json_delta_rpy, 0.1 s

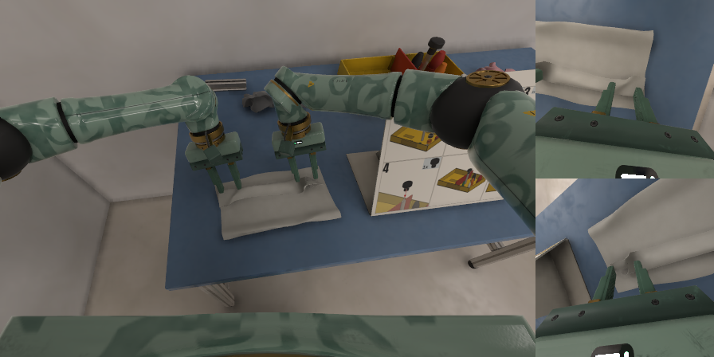R 455 -94 47, -32 -26 -91, -3 96 -27, 33. L 425 91 47, -33 -22 -92, -13 97 -19, 33. Base. Head 0 57. Camera 125 0 542, 54 0 -84, 0 -100 0

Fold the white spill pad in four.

{"right": {"position": {"x": 4.0, "y": 0.5, "z": 11.7}}, "left": {"position": {"x": 3.4, "y": 0.6, "z": 11.9}}}
